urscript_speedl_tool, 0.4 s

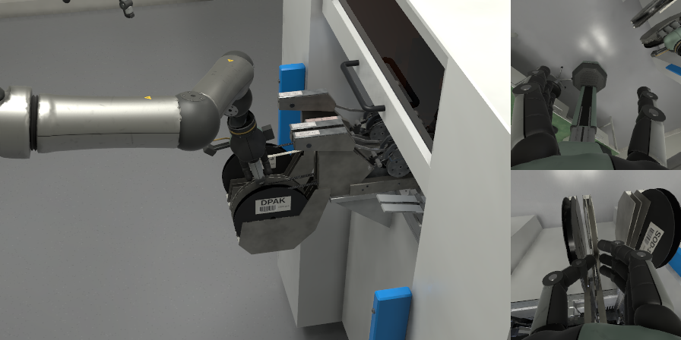R 9 1160 1497, 23 96 13, -20 -9 98, 4, tips 0 -9 141, 23 12 145, 0 13 145, -23 12 145. L -318 783 1599, 0 100 0, 83 0 -56, 126, tips 0 76 145, 23 -74 147, 0 -74 147, -23 -74 147. Camera 2053, 0 61 80, 100 0 0

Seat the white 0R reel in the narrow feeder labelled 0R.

speedl(in_tool([0.000, -0.001, 0.011, 0.00, 0.00, 0.00]), a=5) # right
rq_move(220) # right
set_thumb([0.000, -0.024, 0.010]) # right
set_index([0.000, 0.008, 0.004]) # right
set_middle([0.000, 0.006, 0.003]) # right
set_ring([0.000, 0.009, 0.004]) # right
speedl(in_tool([0.001, 0.000, 0.001, 0.00, 0.00, 0.00]), a=5) # left
rq_move(0) # left
set_thumb([0.000, 0.000, 0.000]) # left
set_index([0.000, 0.000, 0.000]) # left
set_middle([0.000, 0.000, 0.000]) # left
set_ring([0.000, 0.000, 0.000]) # left
